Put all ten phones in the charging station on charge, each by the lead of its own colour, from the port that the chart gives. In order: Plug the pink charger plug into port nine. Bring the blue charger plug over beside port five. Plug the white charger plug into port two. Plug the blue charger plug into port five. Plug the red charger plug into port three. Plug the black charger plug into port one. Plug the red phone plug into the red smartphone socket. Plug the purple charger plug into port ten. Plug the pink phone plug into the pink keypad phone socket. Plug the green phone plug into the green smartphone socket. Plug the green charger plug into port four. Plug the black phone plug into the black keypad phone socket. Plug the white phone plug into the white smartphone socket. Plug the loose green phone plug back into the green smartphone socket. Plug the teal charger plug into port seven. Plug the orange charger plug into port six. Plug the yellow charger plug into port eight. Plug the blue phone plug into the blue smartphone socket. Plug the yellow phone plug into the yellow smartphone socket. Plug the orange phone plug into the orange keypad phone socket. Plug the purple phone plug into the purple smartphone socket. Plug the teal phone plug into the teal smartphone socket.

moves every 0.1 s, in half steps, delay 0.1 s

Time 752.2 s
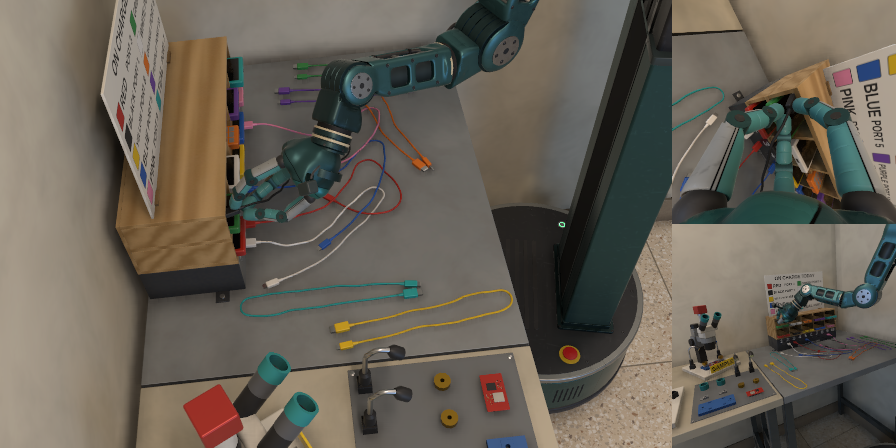C552 R454722429416548475452456576009t500491653i518511656m492504653e549696492

hold
hold
hold
hold
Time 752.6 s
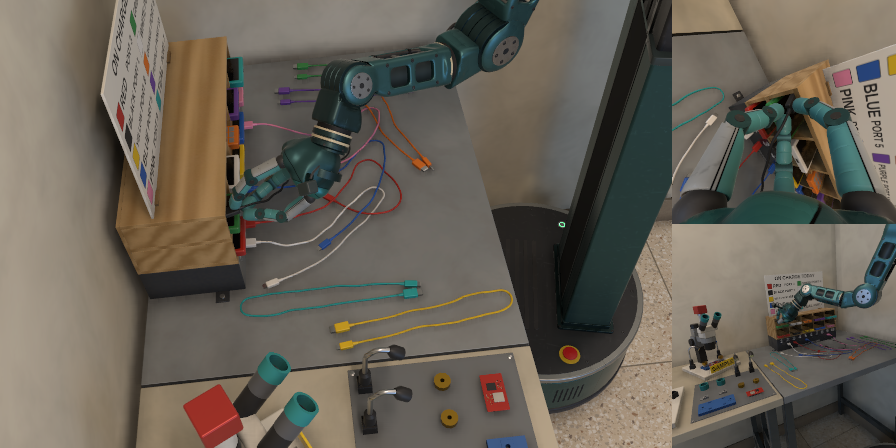C552 R454722429416548475452456576009t500491653i518511656m492504653e549696492

hold
hold
hold
R500498500
R500496500
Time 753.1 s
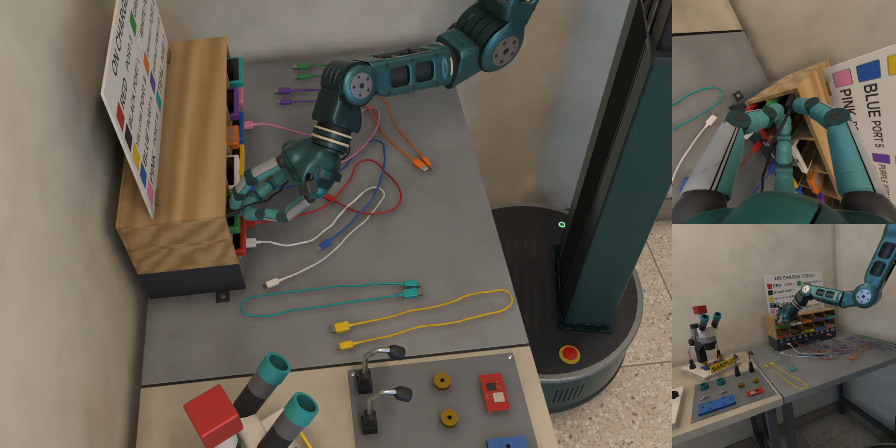C552 R454722429416548475452456576009t500491653i518511656m492504653e549696492

R500494500
R500494500
R498494499
R498494499
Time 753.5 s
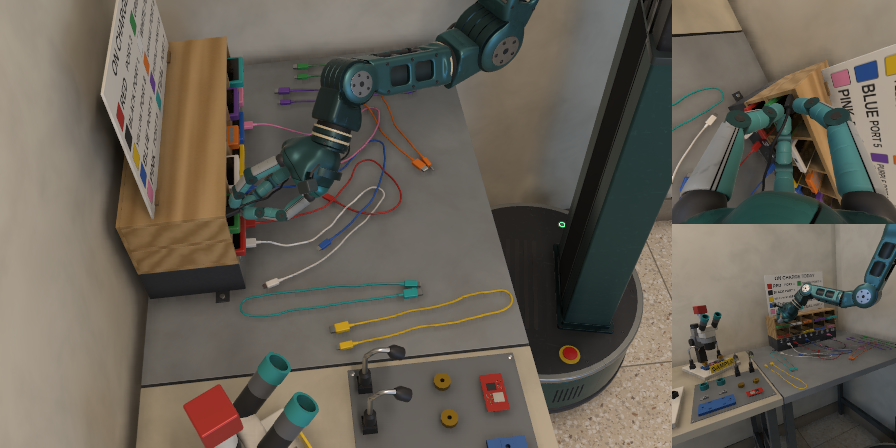C552 R454721429416548475452456576009t500491653i518511656m492504653e549695492

R500496500
hold
hold
hold
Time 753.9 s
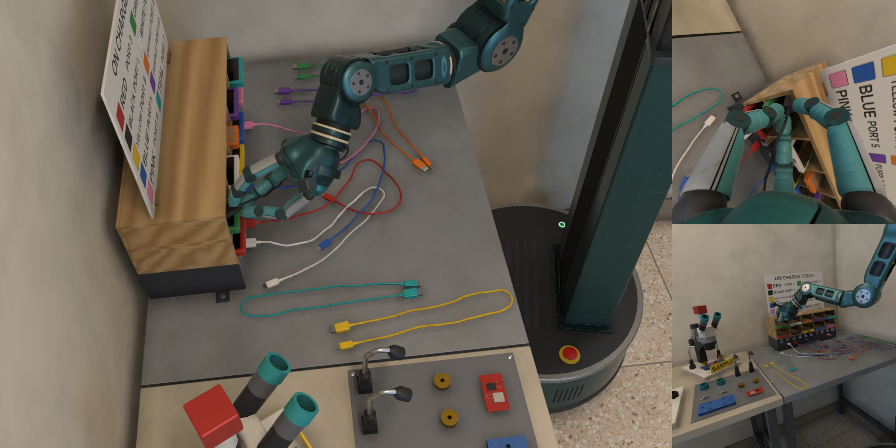C552 R454721429416548475452456576009t500491653i518511656m492504653e549695492

hold
hold
hold
hold
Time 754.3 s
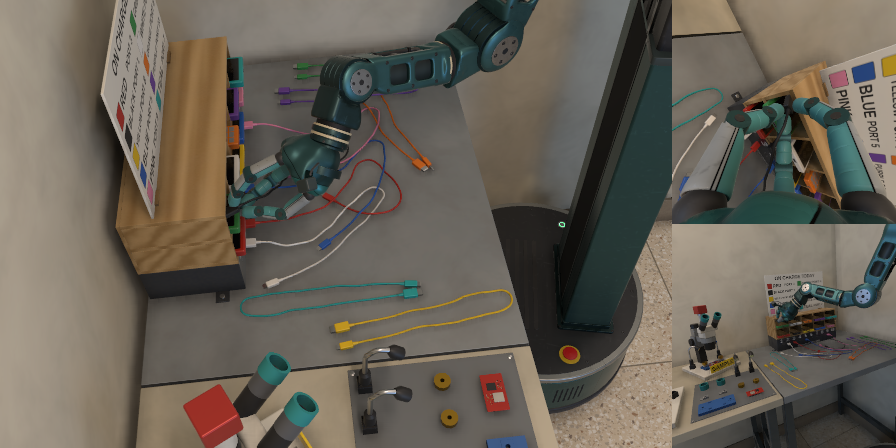C552 R454721429416548475452456576009t500491653i518511656m492504653e549695492

hold
Ri492496498
hold
Ri492496498
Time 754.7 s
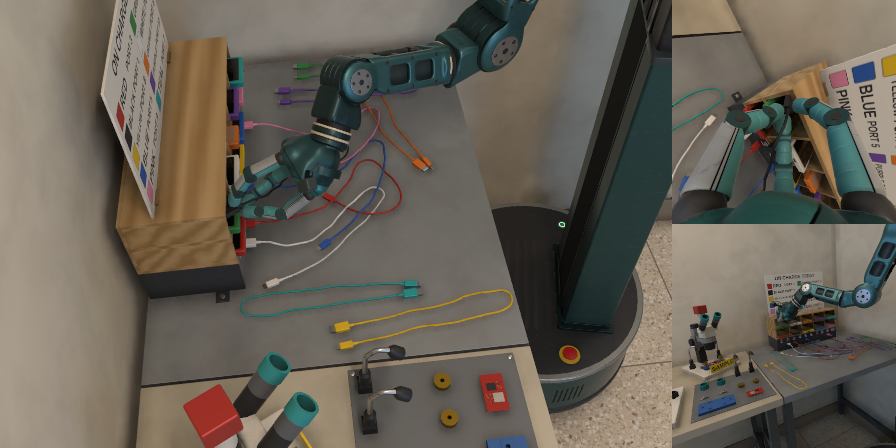C552 R454721429416548475452456576007t500491653i515509655m492504653e549695492

Ri494497498
Ri492495497m501499499
hold
Rm503499497
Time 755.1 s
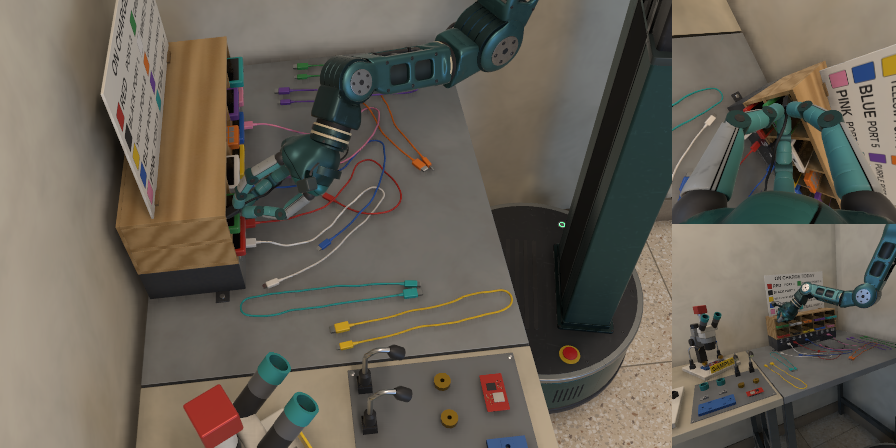C552 R454721429416548475452456576003t500491653i509505654m491505653e549695492

hold
Rm505497496
Rt500501499m506496497
hold
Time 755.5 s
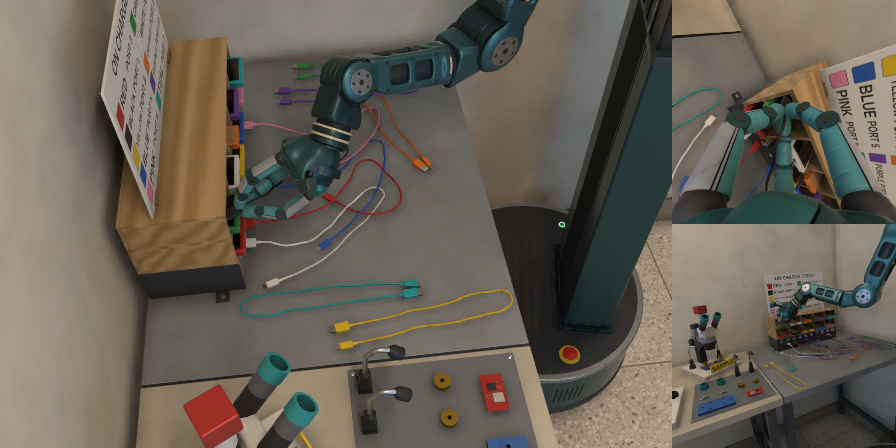C552 R454721429416548475452456576002t500491653i508505653m491505652e549695492

hold
hold
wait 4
R504502501
R506506500
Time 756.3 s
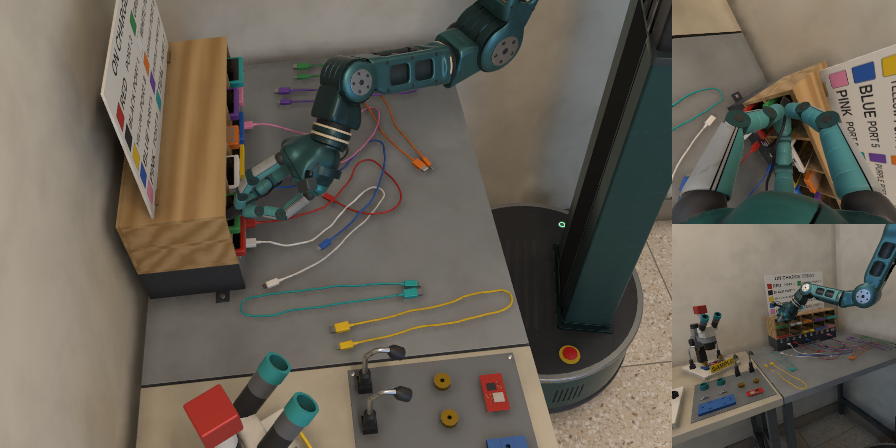C552 R454721429416548475452456576002t500492652i508505653m492505652e549695492

R506504500
hold
hold
hold
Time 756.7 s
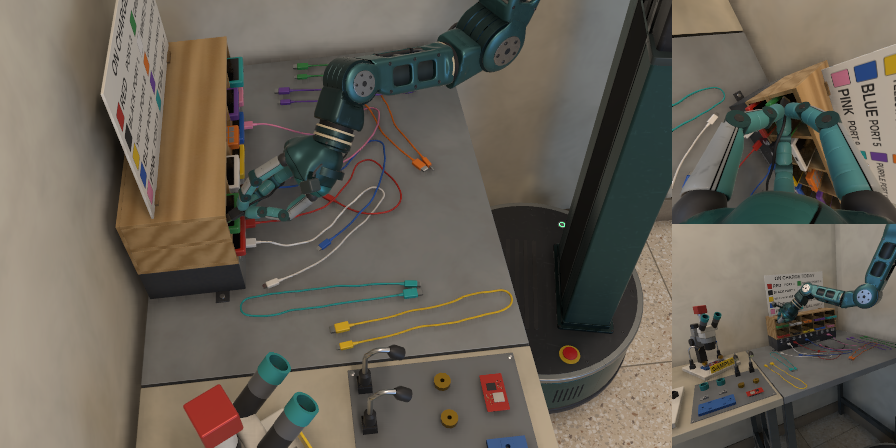C552 R455721429416548475452456576002t500492652i508505653m492505652e550696492

hold
R520516504498500501500
R538534506493498504500
R535556508485498510500
R521570506477500516500
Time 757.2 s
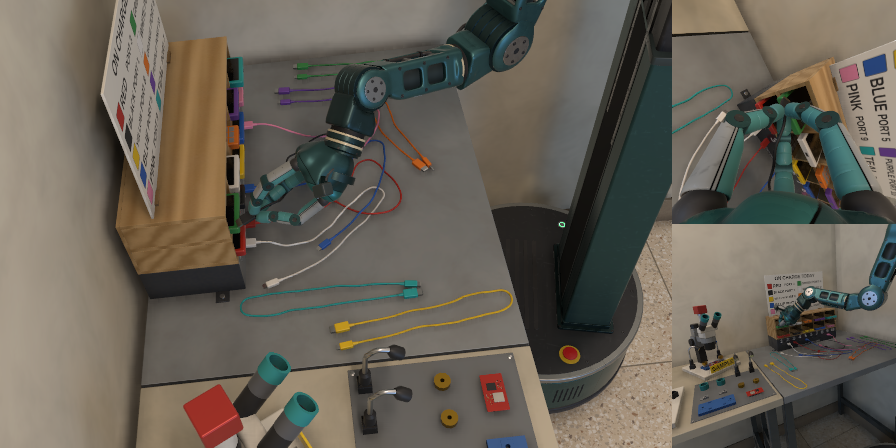C552 R460728430415544472453459578002t500492652i509505653m492505652e556699496

R511578505478506519500
R503578505481514522500t500500501m502499500
R499576502492520521500m503498500
R501578502503524518500m504498500
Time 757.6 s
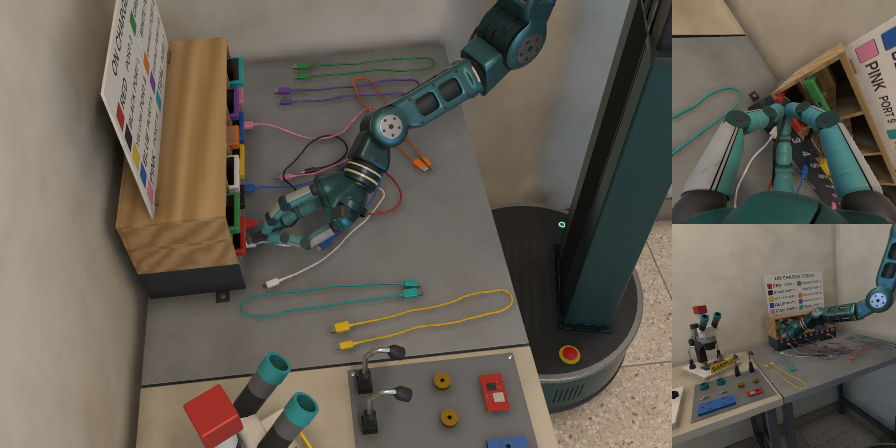C552 R461746431406526477469462587002t500491653i508505653m492505654e560700496

R499574502515522513500t500501500m506497498
R497568503522520504500t500502499m506496497
R496542501516512500500t500502498
R498520499
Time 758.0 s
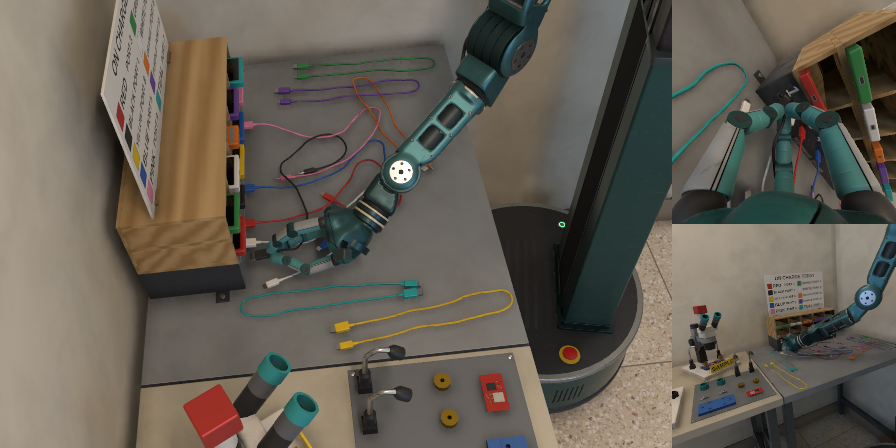C552 R461757432403524492480451585002t500491653i508505654m492505654e553696488

R498508499
R498506499
R496506499e493500496
R496506501e490494493
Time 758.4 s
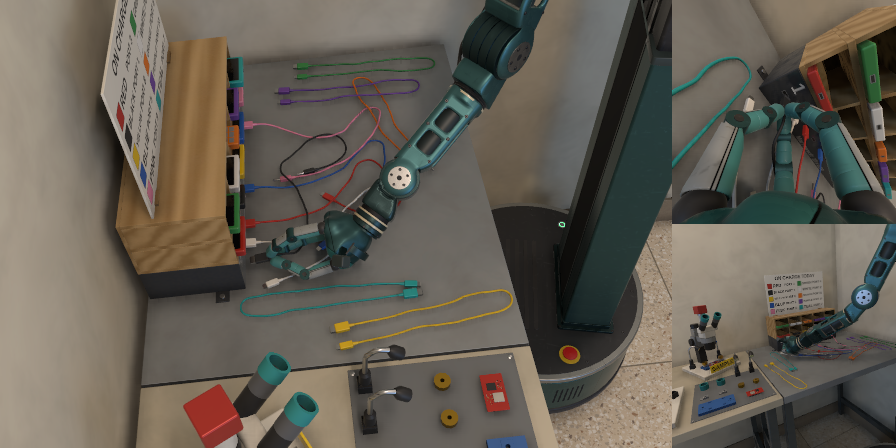C552 R461758432403524491480451585002t500491652i508505654m492505654e552696487

R494502500e491492495
hold
hold
hold
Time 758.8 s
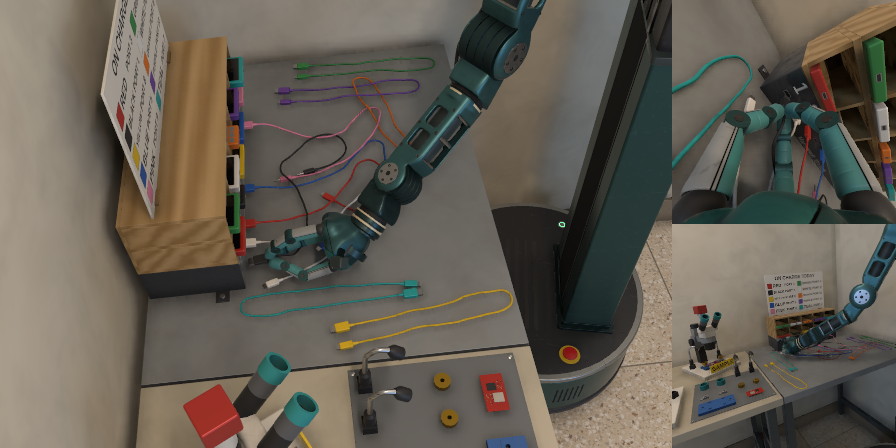C552 R460759432403524491480451585002t500491652i508505654m492505654e551695486

hold
hold
hold
hold
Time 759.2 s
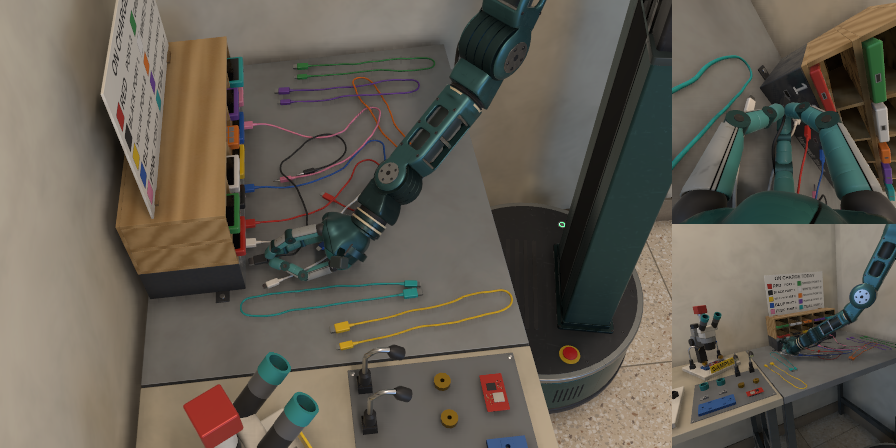C552 R460759432403524491480451585002t500491652i508505654m492505654e551695486

hold
hold
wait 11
Re503506503
hold
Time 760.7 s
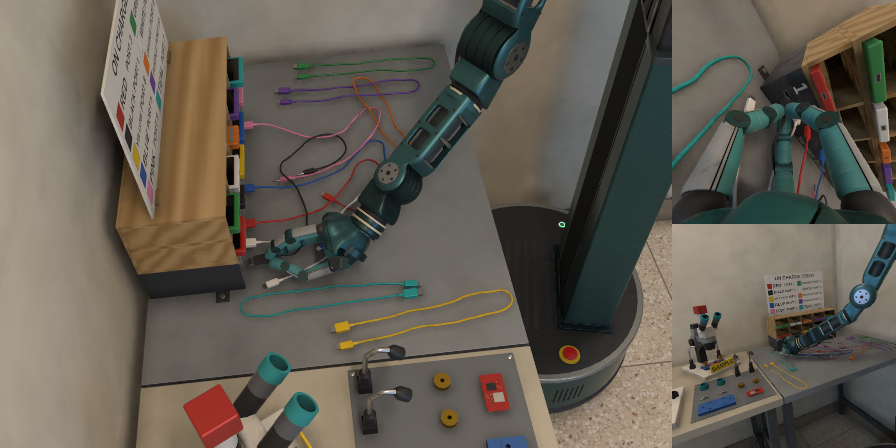C552 R460759432403524491480451585002t500491652i508505654m492505654e551696486

hold
hold
hold
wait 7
R501498498499500498500
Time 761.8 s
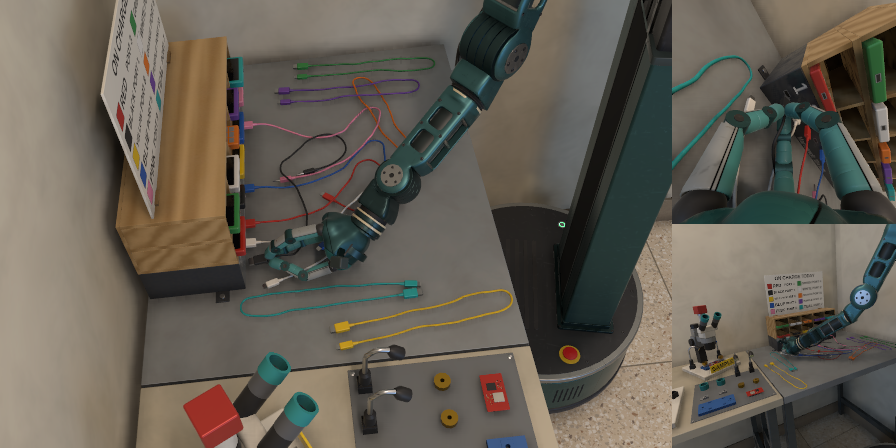C552 R460759432403524491480451585002t500491652i508505654m492505654e552696486

R501498498499498496500
R501496498500498494500e508506508
R500494500500500492500e515514515
R501494502501500488500e517516515
